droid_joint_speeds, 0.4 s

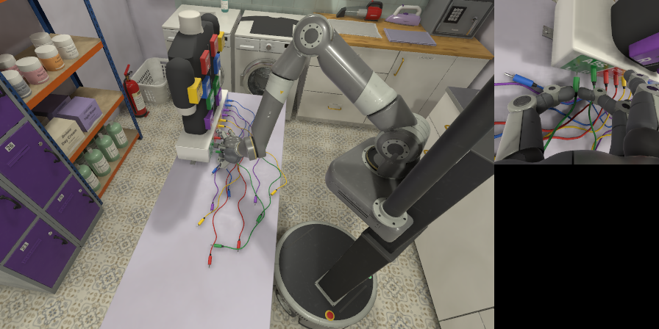R joints -16 54 27 120 59 -60 29, 588 313 49, 73 11 -68, 59 -59 54, 4, tips 0 -15 158, 30 92 177, 0 12 161, -30 106 172. Torso joints 860. Base. Camera -99 689 887, 51 -39 -76, -58 -82 3

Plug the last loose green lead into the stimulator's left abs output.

[0.00, 0.01, 0.00, -0.03, 0.00, 0.02, -0.02, 1.00, 0.000, 0.000, 0.000, 0.000, 0.003, -0.002, 0.000, 0.000, 0.000, 0.000, 0.000, 0.000, 0.000, 0.000, 0.000, 0.000]
